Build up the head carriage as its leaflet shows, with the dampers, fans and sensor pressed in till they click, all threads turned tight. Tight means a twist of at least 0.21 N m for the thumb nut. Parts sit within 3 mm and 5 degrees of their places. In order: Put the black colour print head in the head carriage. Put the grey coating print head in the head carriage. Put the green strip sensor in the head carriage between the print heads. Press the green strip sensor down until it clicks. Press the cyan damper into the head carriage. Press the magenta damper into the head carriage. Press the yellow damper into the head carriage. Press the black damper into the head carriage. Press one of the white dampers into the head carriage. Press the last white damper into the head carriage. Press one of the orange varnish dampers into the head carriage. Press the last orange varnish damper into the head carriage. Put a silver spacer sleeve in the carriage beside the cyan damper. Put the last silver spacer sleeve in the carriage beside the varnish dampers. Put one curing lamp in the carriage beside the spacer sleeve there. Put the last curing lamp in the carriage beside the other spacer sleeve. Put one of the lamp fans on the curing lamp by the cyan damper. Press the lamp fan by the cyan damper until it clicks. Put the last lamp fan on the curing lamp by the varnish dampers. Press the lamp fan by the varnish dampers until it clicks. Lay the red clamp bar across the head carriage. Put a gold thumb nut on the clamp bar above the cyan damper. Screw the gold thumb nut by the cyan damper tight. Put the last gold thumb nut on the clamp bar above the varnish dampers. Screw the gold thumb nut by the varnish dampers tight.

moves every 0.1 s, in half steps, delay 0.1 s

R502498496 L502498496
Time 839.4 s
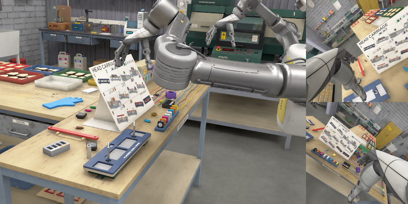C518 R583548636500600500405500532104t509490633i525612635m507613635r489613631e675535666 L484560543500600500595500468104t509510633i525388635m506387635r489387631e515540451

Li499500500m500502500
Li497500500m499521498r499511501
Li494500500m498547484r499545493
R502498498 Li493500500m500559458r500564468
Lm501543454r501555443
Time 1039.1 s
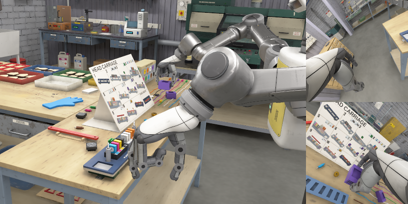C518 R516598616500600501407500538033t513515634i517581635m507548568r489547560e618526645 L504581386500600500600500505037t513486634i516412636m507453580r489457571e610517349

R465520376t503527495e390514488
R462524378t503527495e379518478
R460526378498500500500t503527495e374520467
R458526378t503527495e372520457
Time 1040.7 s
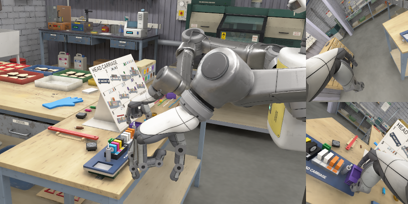C518 R489621541500600500408500538033t513515634i517581635m507548568r489547560e547544610 L504581386500600500600500505037t513486634i516412636m507453580r489457571e610517349

Rt503527495
Rt503527495
Rt503527495
Rt504527495
R502498504500502500500t504527495
hold
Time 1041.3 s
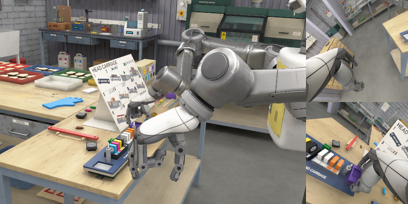C518 R489621541500600500408500538033t513515634i517581635m507548568r489547560e547544610 L504581386500600500600500505037t513486634i516412636m507453580r489457571e610517349

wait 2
R502498504
R502498506498502502500
R502502506
R502506504
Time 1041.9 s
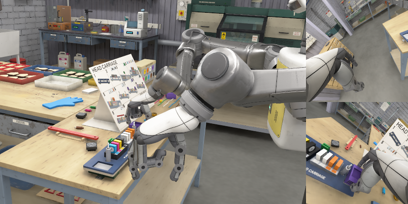C518 R489621542499600499408500540033t513515634i517581635m507548568r489547560e548545611 L504581386500600500600500505037t513486634i516412636m507453580r489457571e610517349

R502508502
R502508500
R502508500
R502508502
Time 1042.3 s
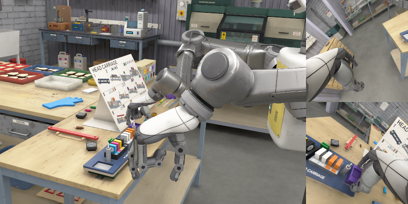C518 R489623542499600499408500540033t513515634i517581635m507548568r489547560e548546611 L504581386500600500600500505037t513486634i516412636m507453580r489457571e610517349

R502506502
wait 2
R502500502t503519497i501482497
Rt501506500i500495500
Rt500499500i500501500
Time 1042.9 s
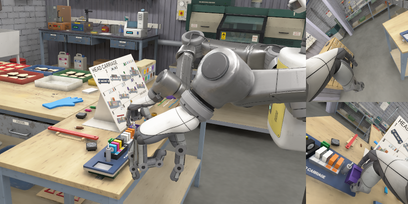C518 R489624542499600499408500540036t512513634i517582635m507548568r489547560e548547611 L504581386500600500600500505037t513486634i516412636m507453580r489457571e610517349

hold
Ri500501500
R502496502t500499500
R502482502t499497500i500503500
R504466506t499494500i500508500m500499504r500498503
R512458533t499492500i500511500m500498507r500497507
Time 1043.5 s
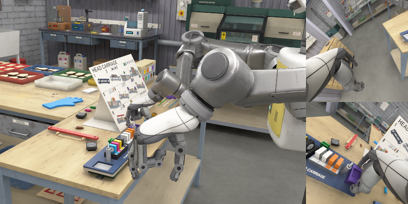C518 R489622542499600499408500540039t512511634i517585635m507548568r489547560e548545611 L504581386500600500600500505037t513486634i516412636m507453580r489457571e610517349

R521462565500498500500t499496500m500499509r500497507e545466548
R529470598502494500500t500499500m500500507r500499506e569466568
R532478616504492498500m500500505r500500504e586472579
R536488622506488498500m500500503r500500503e596480577
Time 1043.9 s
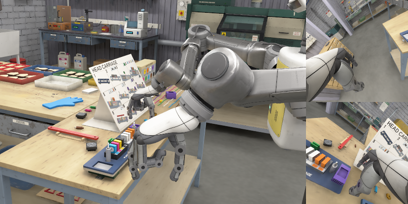C518 R493615557499600500407499537048t511506634i517594635m507547577r489543568e562538625 L504581386500600500600500505037t513486634i516412636m507453580r489457571e610517349

R534492622506486496500m500500502r500500502e599480567
R536494622506486496500e603482562
R535496624506486498500e603486552
R535498624508486498500e602484543
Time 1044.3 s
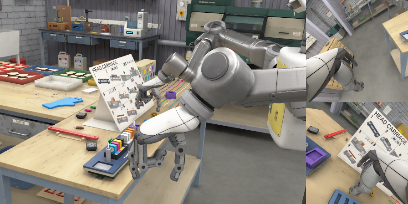C518 R500614582501600505404500528048t511506634i517594635m507547580r489543571e584534638 L504581386500600500600500505037t513486634i516412636m507453580r489457571e610516349

R535500624508486498500e600486535
R534498622508486498500e595486527
R534500622508486498500e589488521
R534502622508486498500e581488514
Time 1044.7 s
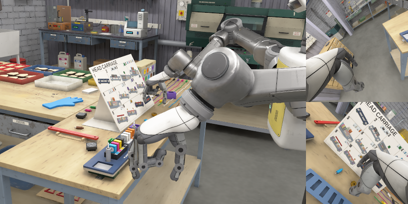C518 R507614609502599511401500517048t511506634i517594635m507547580r489543571e605532644 L504581386500600500600500505037t513486634i516412636m507453580r489457571e610517349

R536504622506488498500e574490510
R536504622506488500500e566490505
R536504622508486500500
R536506622508486500500
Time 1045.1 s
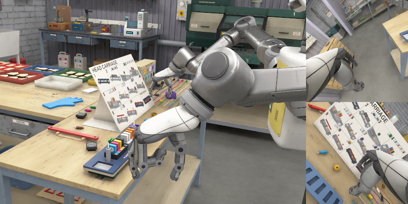C518 R515615634501599515400500507048t511506634i517594635m507547580r489543571e620529646 L504581386500600500600500505037t513486634i516412636m507453580r489457571e610517349

R536508622508486500500
R536508620508486500500
R536508620510486501500
R536510622510486501500
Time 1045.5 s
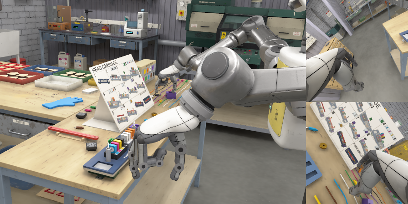C518 R522617660499598520400500497048t511506634i517594635m507547580r489543571e627529646 L504581386500600500600500505037t513486634i516412636m507453580r489457571e610517349

R534512620508488500500
R532514612506490500500
R529518598506494498500
R520520569
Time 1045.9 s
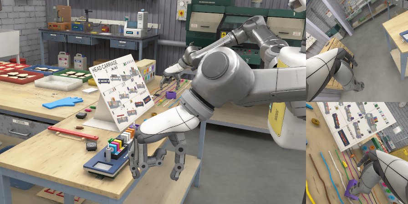C518 R529620685496597525401499489048t511506634i517594635m507547580r489543571e625529646 L504580386500600500600500505037t513486634i516412636m507453580r489457571e610517349

R512520541e474506501
R505514516
hold
R502498498500500500500
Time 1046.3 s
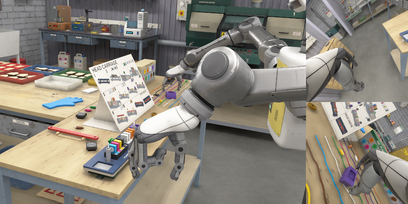C518 R531624693497597526401500488048t511506634i517594635m507547580r489543571e622530646 L504580387500600500600500505037t513486634i516412636m507453580r489457571e610517349

hold
hold
hold
hold
R500498496
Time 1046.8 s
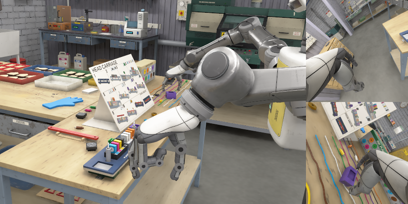C518 R531624693497597526401500488048t511506634i517594635m507547580r489543571e622530646 L504580386500600500600500505037t513486634i516412636m507453580r489457571e610517349

R500498494
hold
hold
hold
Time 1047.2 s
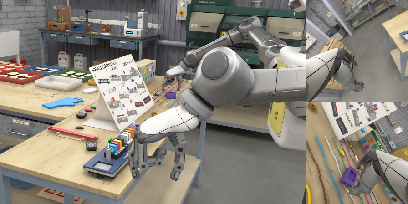C518 R530624692497597526401500488048t511506634i517594635m507547580r489543571e622530646 L504580386500600500600500505037t513486634i516412636m507453580r489457571e610517349

R502512500t500502500i499497500
R502528500t501504500i500495500
R502534498i500495500
R502528498t501504500i500495500
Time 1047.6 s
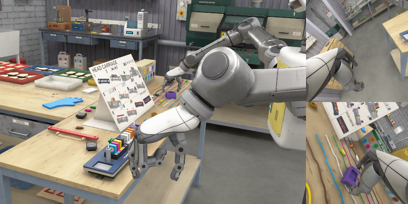C518 R530628692497597526401500488044t512509634i516591635m507547580r489543571e620532646 L504580386500600500600500505037t513486634i516412636m507453580r489457571e610517349

R504516498t501503500i500495500
Rt501503500i500495500
Rt501503500i500495500
Ri500495500
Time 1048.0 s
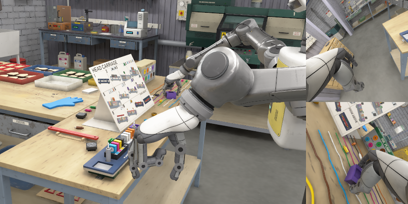C518 R531631692497597526401500488038t512512634i516586635m507547580r489543571e619533647 L504580386500600500600500505037t513486634i516412636m507453580r489457571e610517349

Rt501503500i500501500
Rt500498500i500499500
Rt500508500i501490499m500500499r500500499
Rt501518498i502480497m500500496r500500497
Rt502526496i503474494
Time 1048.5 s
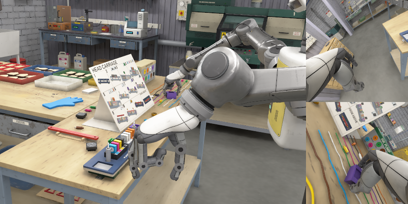C518 R531631692497597526401500488034t513514634i517582635m507547579r489544570e619533647 L504580386500600500600500505037t513486634i516412636m507453580r489457571e610517349

Rt501526495m500500497r500500497
R500496498t502528495i502474493m500500497r500500497
R500484498t502527495m500500497r500500497
R500468496t502527495m500500497r500500497
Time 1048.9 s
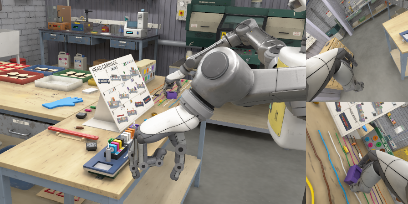C518 R531631692497597526401500488033t513515634i516581635m507547575r489544566e619533646 L504580387500600500600500505037t513486634i516412636m507453580r489457571e610517349

R497448482t502527495m500500497r500501497
R492438464t502527495m500500497r500501497
R482440429500502500500t502527495m500500497r500501497
R473450396500504500500t502527495m500500497r500501498
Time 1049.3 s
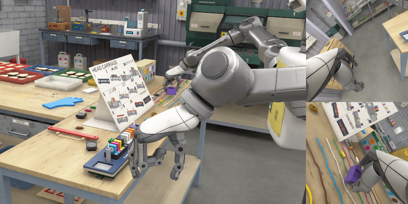C518 R529621687497597526401500488033t513515634i515581635m507547571r489545563e625528646 L504580387500600500600500505037t513486634i516412636m507453580r489457571e610517349

R466462378500506500500t502527495m500501498r500501498
R465470374500508502500t502527495m500501498r500502499
R463472374500508502500t501527495m500501499
R465474376498508502500t501527495m500501499
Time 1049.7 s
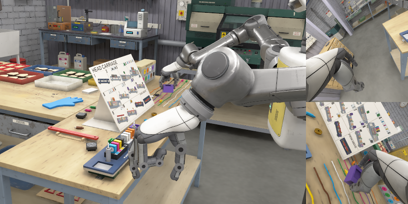C518 R522613662498596527400500493033t513515634i515581635m507548568r489546560e627528645 L504581386500600500600500505037t513486634i516412636m507453580r489457571e610517349

R465472374498508500500t501527495e460494498
R465472374498508500500t501527495e450492497
R463472374500508500500t501527495e436494495
R465476376500510500500t501527495e424496492
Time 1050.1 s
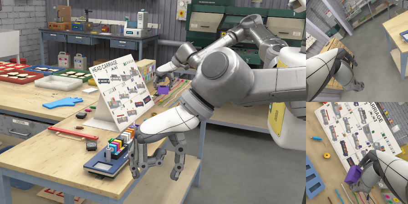C518 R514608636500597526400500499034t513515634i515581635m507549568r489547560e617527645 L504580386500600500600500505037t513486634i516412636m507453580r489457571e610517349

R465476376500510500500t501527495e415496487
R467476374498508500500t501527495e409494481
R467478374498508500500t501527495e401494475
R465480374500508500500t500527495e390494464
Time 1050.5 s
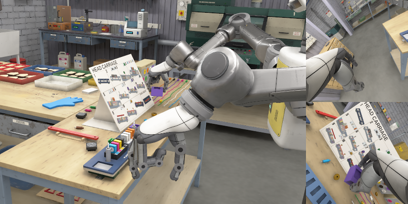C518 R506603610502597526400500506034t513515634i515581635m507549568r489547560e599526641 L504581386500600500600500505037t513486634i516412636m507453580r489457571e610517349

R465482376500508500500t500527495e386490454
R465484376500508500500t500527495e387492446
R465482374500508500500t500527495e385490434
R467486374500508500500t500527495e388488422
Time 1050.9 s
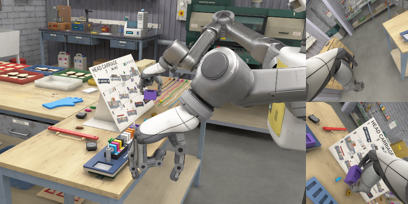C518 R498600584503597526401500513034t513515634i515581635m507549568r489547560e575524631 L504581386500600500600500505037t513486634i516412636m507453580r489457571e610517349

R465486374500508500500t500527495e392490414
R465488374500508500500t500527494e397492404
R465490374500508500500t500527494e405494399
R467492376500508502500t499527495e414498391
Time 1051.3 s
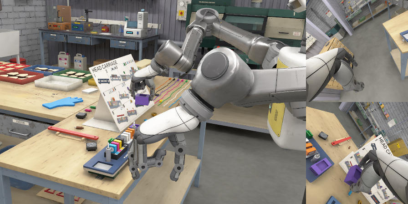C518 R490598557505596526402500519034t513515634i515581635m507549568r489547560e554521611 L504581386500600500600500505037t513486634i516412636m507453580r489457571e610517349

R467494376498510502500t499527495e422502386
R465494376498510502500t499527495e430506382
R465496376500508500500t499527495e438508377
R467496376500508500500t499527495e449512375
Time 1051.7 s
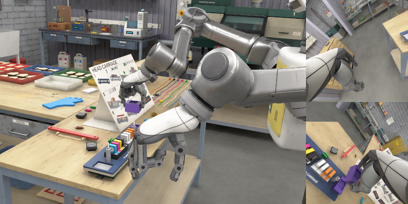C518 R482597531507597525403500526034t513515634i515581635m507549568r489547560e538522586 L504581386500600500600500505037t513486634i516412636m507453580r489457571e610517349

R467496376500508502500t499527495e457518372
R467498376498508502500t499527495e467518370
R467498376500508502500t499527495
R467498376500508502500t499527495
